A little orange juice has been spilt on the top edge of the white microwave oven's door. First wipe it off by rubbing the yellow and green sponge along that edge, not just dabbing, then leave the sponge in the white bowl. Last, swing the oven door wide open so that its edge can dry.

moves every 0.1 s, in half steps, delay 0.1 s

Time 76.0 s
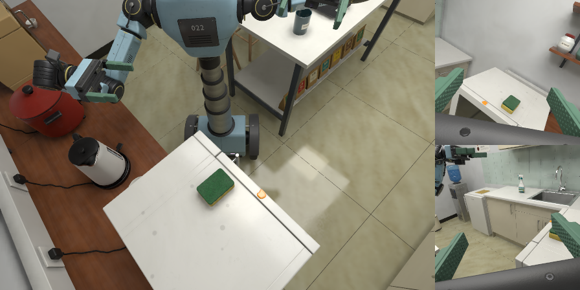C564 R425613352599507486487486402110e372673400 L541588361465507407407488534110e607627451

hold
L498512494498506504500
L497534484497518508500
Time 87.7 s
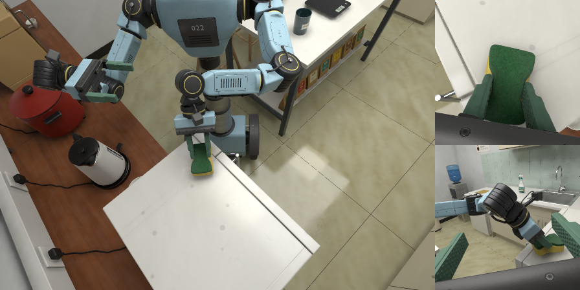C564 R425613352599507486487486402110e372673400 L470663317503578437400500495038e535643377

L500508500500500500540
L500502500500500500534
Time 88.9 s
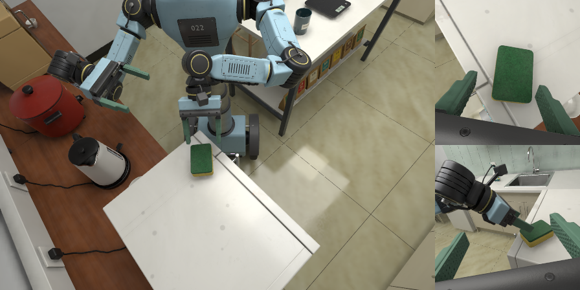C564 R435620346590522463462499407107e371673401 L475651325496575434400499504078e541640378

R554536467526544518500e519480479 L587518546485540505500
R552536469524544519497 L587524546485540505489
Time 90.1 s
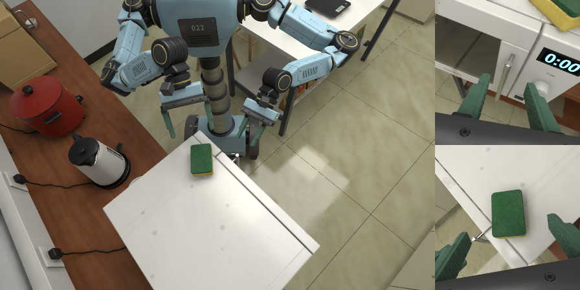C564 R468644326508578438401502488101e404640384 L504678335452557434419500559046e592659413

R512508495507512505500e526476499
Re507490499
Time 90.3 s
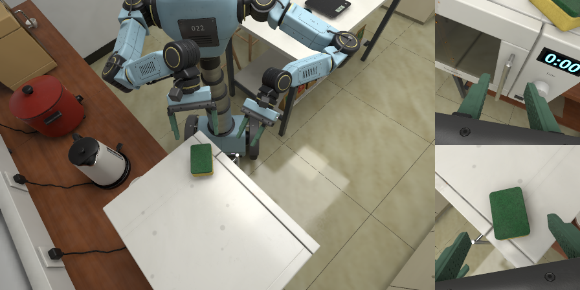C564 R469645325503580440400500494101e407638384 L504677335452557434419500559046e592659413

hold
hold
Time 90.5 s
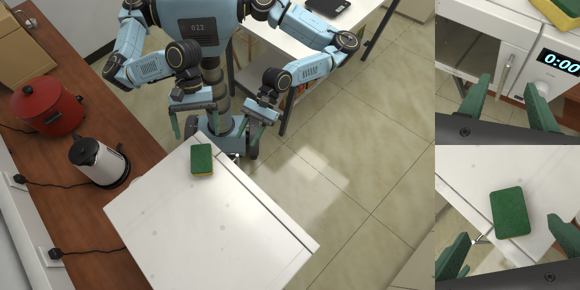C564 R469645326503580441400500494101e408637384 L504677335452557434419500559046e592659413

R501516489500500500500
R499532477
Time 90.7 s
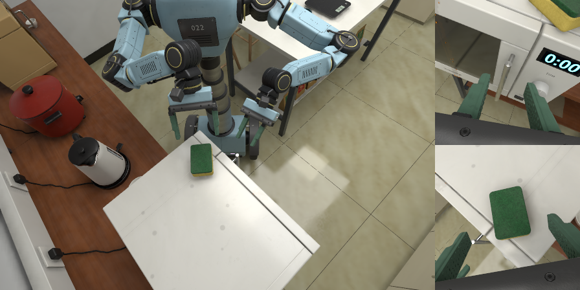C564 R470645325503580440400500494101e407637384 L504677335452557434419500559046e592659413

R500544469
R497550466500502500500
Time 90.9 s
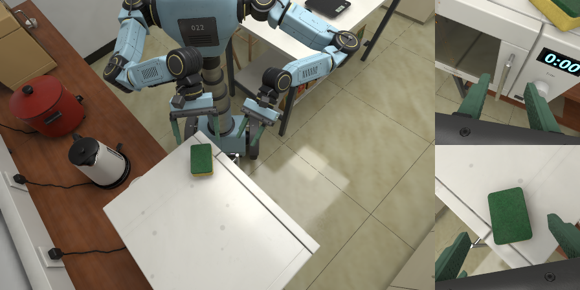C564 R469651321503580441400500494101e408639383 L504677335452557434419500559046e592659413

R499546474
R501540483
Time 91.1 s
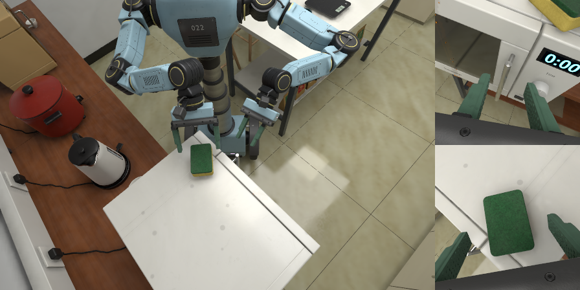C564 R469657318503581441400500495101e408642384 L504677335452557434419500559046e592659413

R501534486
R501530489
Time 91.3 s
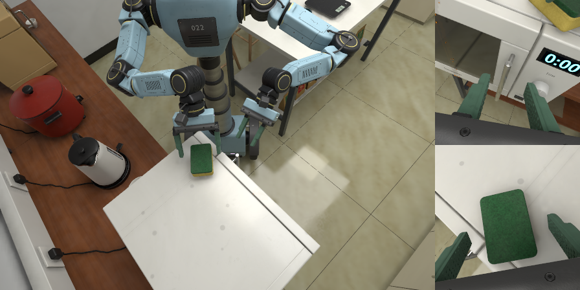C564 R469660317503581441400499495101e408643384 L504677335452557434419500559046e592659413

R500516494
hold
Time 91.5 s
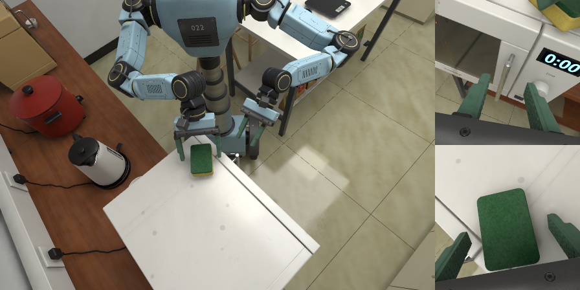C564 R469663316503581441400500495101e408645384 L504677335452557434419500559046e592659413

R500500500
R500500500500500500460
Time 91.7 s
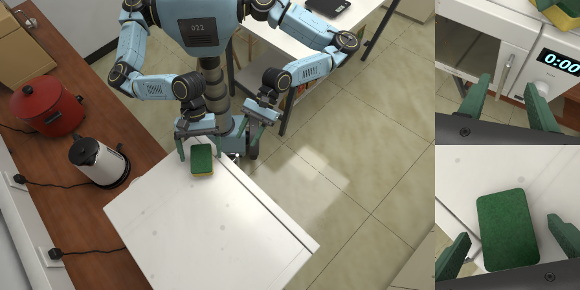C564 R469663316503580441400500495101e408645384 L504677335452557434419500559046e592659413

R500500500500500500460
R500500500500500500460
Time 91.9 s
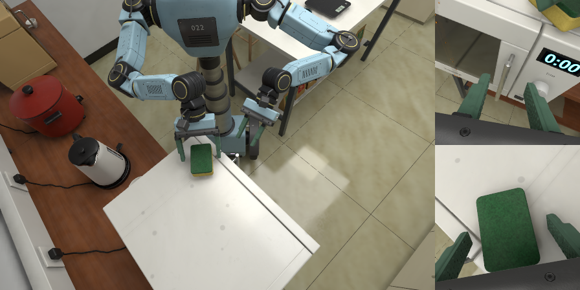C564 R469663316503580441400500495091e408645384 L504677335452557434419500559046e592659413

R500500500500500500460
R500500500500500500467
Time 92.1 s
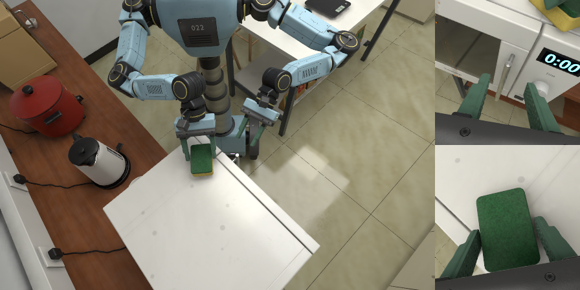C564 R469663316503580441400500495063e408645384 L504677335452557434419500559046e592659413

hold
hold
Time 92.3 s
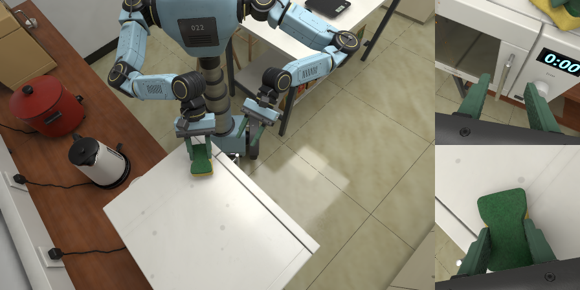C564 R469662316503580440400500495039e408645384 L504677335452557434419500559046e592659413

hold
hold
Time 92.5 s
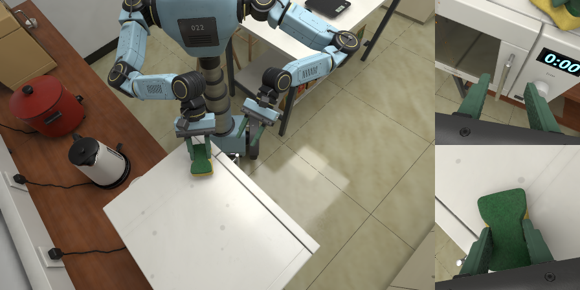C564 R469662316503580440400500495039e408645384 L504677335452557434419500559046e592659413

R500504500500500500497
hold
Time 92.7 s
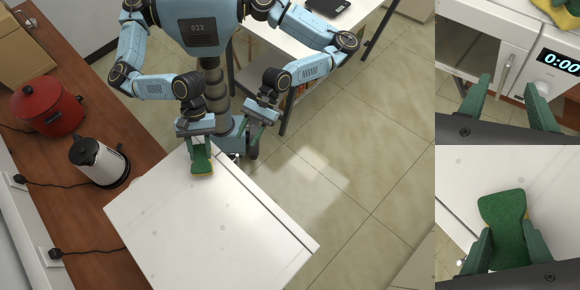C564 R469662316503580440400500495038e408645384 L504677335452557434419500559046e592659413

hold
R500480500
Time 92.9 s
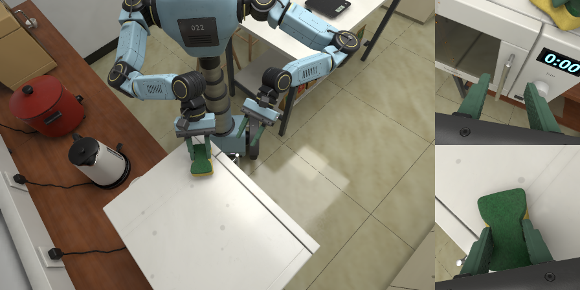C564 R469662316503580440400500495038e408645384 L504677335452557434419500559046e592659413

R496456501
R476444502502502499500
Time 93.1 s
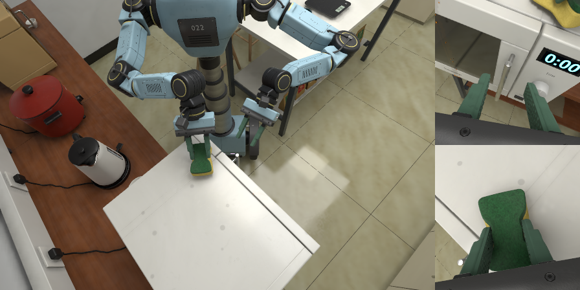C564 R469659316503580440400500495038e408644384 L504677335452557434419500559046e592659413

R447448503502506499500
R417468505503508500500
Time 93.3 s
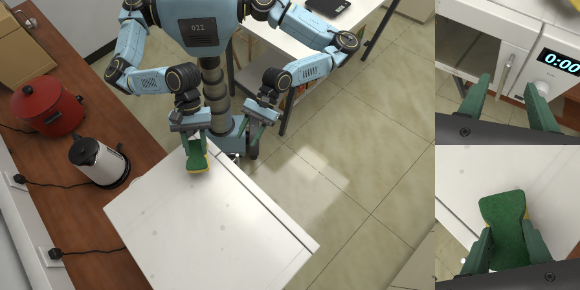C564 R466653316502580441400500496038e407641384 L504677335452557434419500559046e592659413

R400492506503510500500
R393502507503512500500
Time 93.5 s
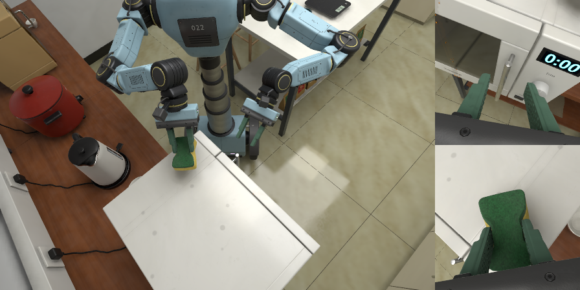C564 R456650317500581441400500499038e401639384 L504677335452557434419500559046e592659413

R393504507503512500500
R393502507503510500500e428518520
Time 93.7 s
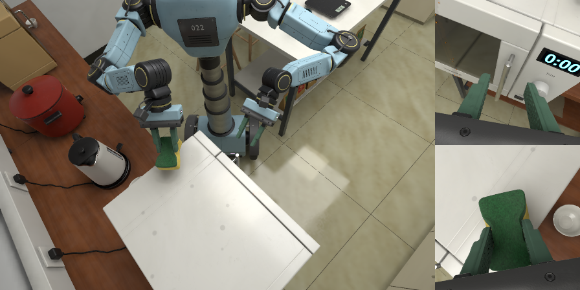C564 R444651318498581442400500504038e392640385 L504677335452557434419500559046e592659413

R392504509503510500500
R393504507503512500500
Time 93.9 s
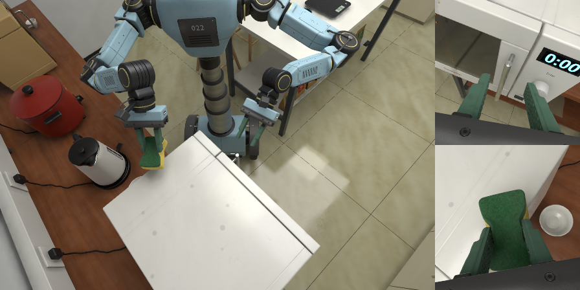C564 R429651319495582443400500509038e380643389 L504678335452557434419500559046e592659413

R393504507503512500500
R394512509503512500500
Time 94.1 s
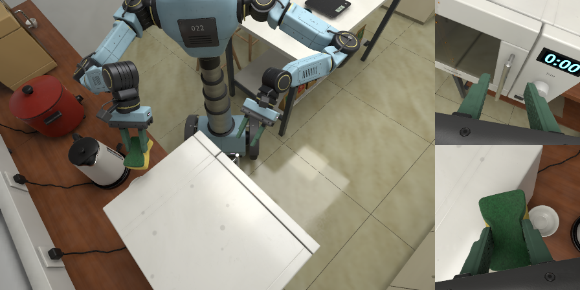C564 R420651320493582444401500512038e376644390 L504677335452557434419500559046e592659413

R400524506503512500500
R415548502503512500500
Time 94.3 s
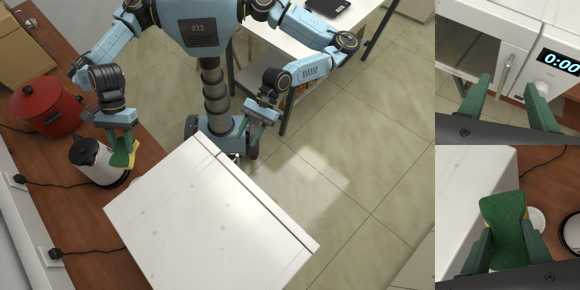C564 R408653321491583445401500517038e368645394 L504677335452557434419500559046e592659413

R433572499503510500500
R459590495503508500500
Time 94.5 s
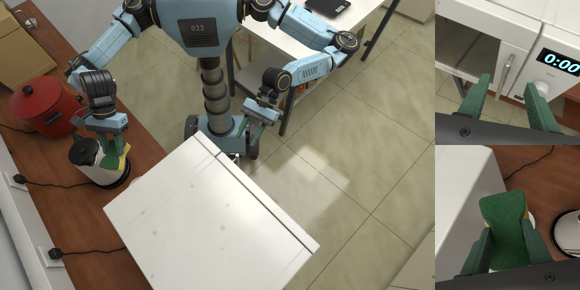C564 R399660321488583446402500521038e363648398 L504677335452557434419500559046e592659413

R484602493502508499500
R501606492500506500500
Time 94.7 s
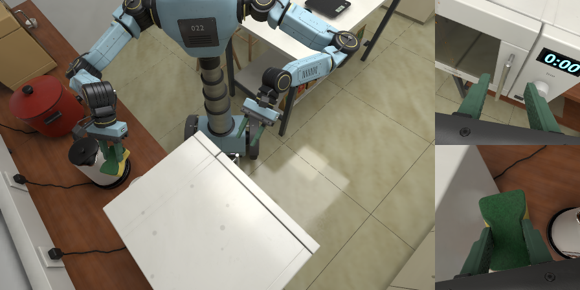C564 R396670321487584447403500524038e360652401 L504677335452557434419500559046e592659413

R506604492500504500500
R509602492500504500500
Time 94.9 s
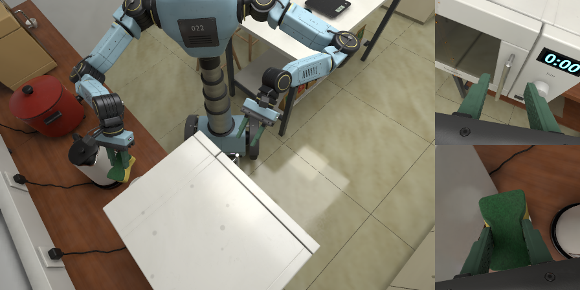C564 R396682319486584448403500526038e359658403 L504677335452557434419500559046e592659413

R509598492500504500500
R508578493
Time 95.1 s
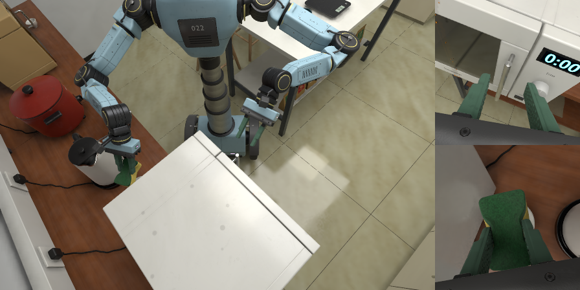C564 R397693319485584448404500528038e360663404 L504677335452557434419500559046e592659413

R505556496500502500500
R502528499
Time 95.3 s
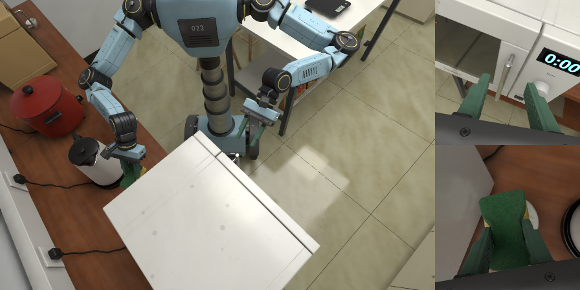C564 R398702318485584448404500529038e362668405 L504677335452557434419500559046e592659413

R500508500
hold
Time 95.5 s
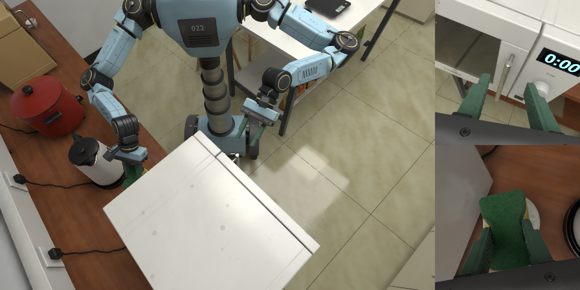C564 R398703318484584448404500529038e362668405 L504677335452557434419500559046e592659413

hold
R498520491
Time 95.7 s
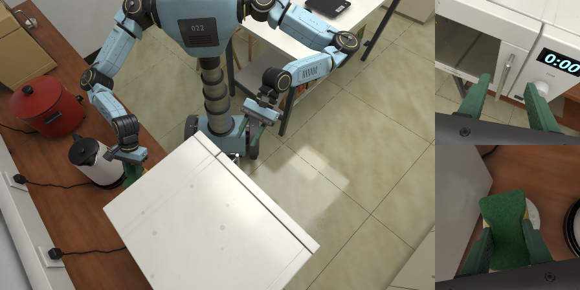C564 R398703318484584448404500529038e362668405 L504677335452557434419500559046e592659413

R494544484
R494562481
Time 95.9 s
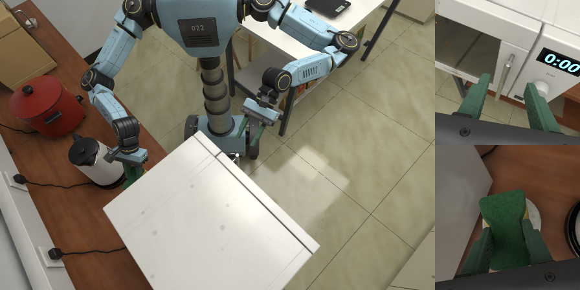C564 R397706317484584448404500529038e363669405 L504677335452557434419500559046e592659413

R493566480
R495560485
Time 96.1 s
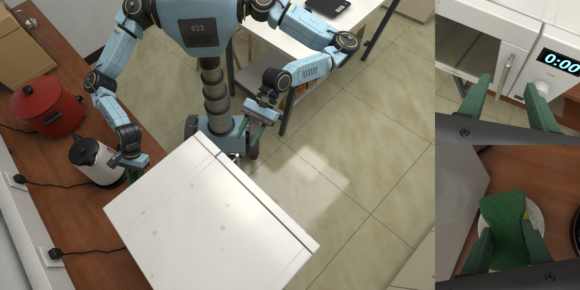C564 R397714314484584449404500529038e364671405 L504677335452557434419500559046e592659413

R499550493
R500542500
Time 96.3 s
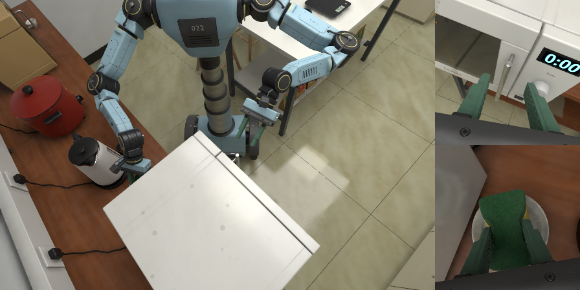C564 R396720313484584448404500529038e366673405 L504677335452557434419500559046e592659413

R500538503500500500533
R500520500
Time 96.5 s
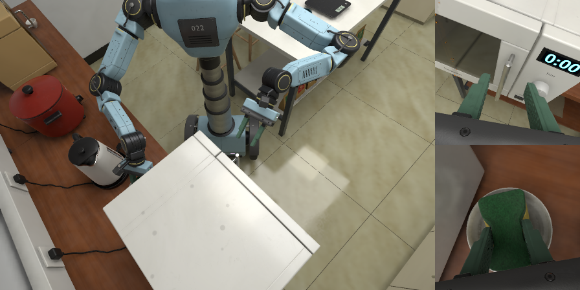C564 R396725313484584448404500529038e367675405 L504677335452557434419500559046e592659413

R500508500
hold
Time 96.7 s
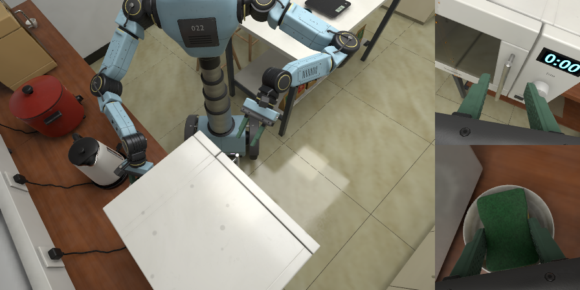C564 R396726313484584448404500529061e367676405 L504677335452557434419500559046e592659413

hold
hold
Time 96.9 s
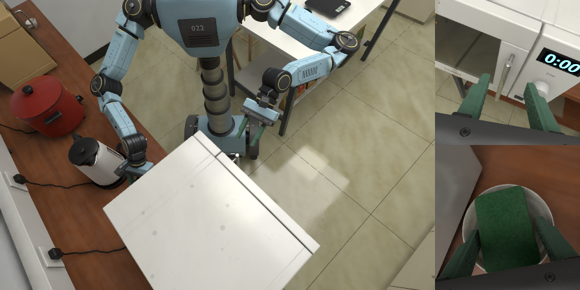C564 R396726313484584449404500529071e367676406 L504677335452557434419500559046e592659413

hold
hold
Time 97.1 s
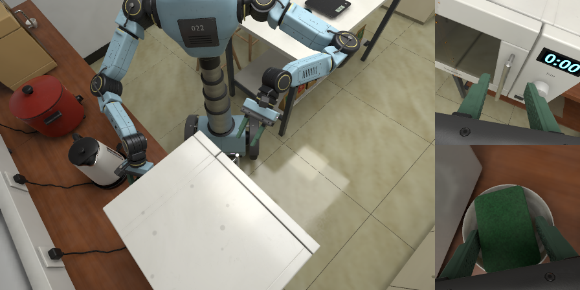C564 R396726313484584449404500529071e367676406 L504677335452557434419500559046e592659413

R503464497
R506432498
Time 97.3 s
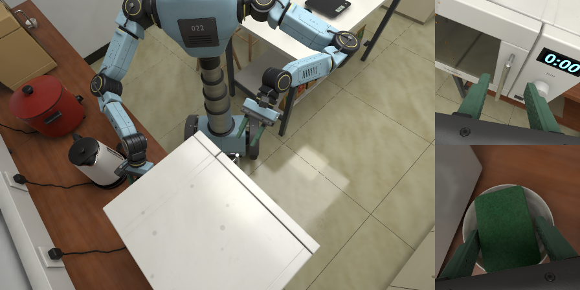C564 R396726313484584449404500529071e367676406 L504677335452557434419500559046e592659413

R502436499
R497460500
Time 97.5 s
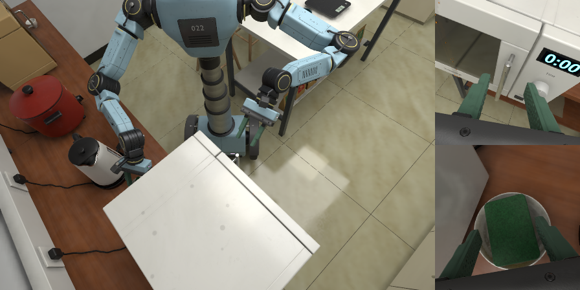C564 R397717313484584448404500529071e367674405 L504677335452557434419500559046e592659413

R497478500
hold
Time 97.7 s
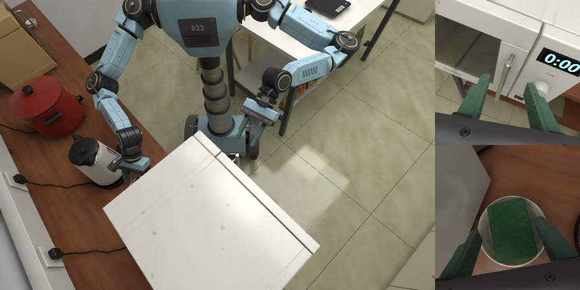C564 R397713313484584448404500529071e366671404 L504677335452557434419500559046e592659413

hold
R500502500500500500460
